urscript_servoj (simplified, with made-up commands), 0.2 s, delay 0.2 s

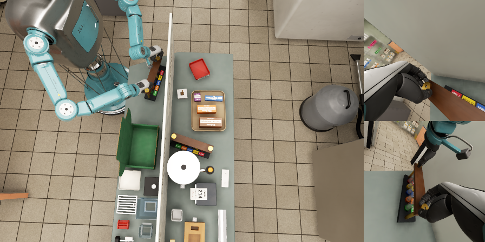R joints 66 55 -87 99 79 -37 -14, 464 -201 136, 0 1 -100, 57 82 0, 12, tips 14 41 122, 24 63 124, 6 74 125. L joints 69 -7 -91 63 40 -107 133, 483 10 136, 0 0 -100, -46 -89 0, 17, tips 17 -37 123, 23 -69 125, 5 -68 124. Torso joints 410. Base. Camera 792 -668 1504, -5 24 -97, 97 23 0
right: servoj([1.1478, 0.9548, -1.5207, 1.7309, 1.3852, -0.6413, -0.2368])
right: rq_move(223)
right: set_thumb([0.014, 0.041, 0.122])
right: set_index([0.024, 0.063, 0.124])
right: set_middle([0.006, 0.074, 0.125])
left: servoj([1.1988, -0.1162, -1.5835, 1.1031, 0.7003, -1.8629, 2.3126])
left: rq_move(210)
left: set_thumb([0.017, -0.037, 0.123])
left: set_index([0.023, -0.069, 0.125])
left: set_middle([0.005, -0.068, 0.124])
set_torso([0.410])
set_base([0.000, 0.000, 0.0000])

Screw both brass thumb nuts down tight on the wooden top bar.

right: servoj([1.1488, 0.9550, -1.5199, 1.7264, 1.3830, -0.6431, -0.2344])
right: rq_move(215)
right: set_thumb([0.014, 0.040, 0.123])
right: set_index([0.024, 0.065, 0.124])
right: set_middle([0.006, 0.076, 0.125])
left: servoj([1.1993, -0.1140, -1.5824, 1.1011, 0.7007, -1.8663, 2.3129])
left: rq_move(202)
left: set_thumb([0.017, -0.034, 0.123])
left: set_index([0.023, -0.070, 0.125])
left: set_middle([0.005, -0.069, 0.124])
set_base([0.000, 0.000, -0.0002])
